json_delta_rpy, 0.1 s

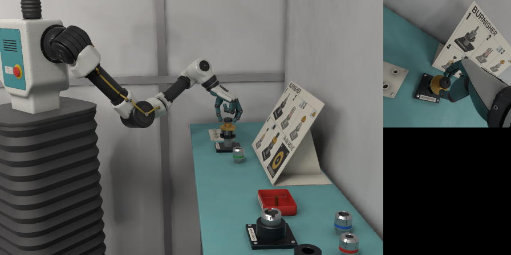R 546 -409 125, 0 0 -100, 52 -86 0, 40, tips 15 19 124, 24 74 126, 7 74 125, -10 39 64, -22 40 58. Base. Camera -884 -1444 578, 73 63 -27, 65 -76 -2

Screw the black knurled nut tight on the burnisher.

{"arm": {"position": {"x": 0.2, "y": -0.9, "z": -0.1}, "rotation": {"roll": -0.2, "pitch": 0.1, "yaw": 10.3}, "ring": {"ring_x": 0.0, "ring_y": -0.1, "ring_z": 1.6}}}
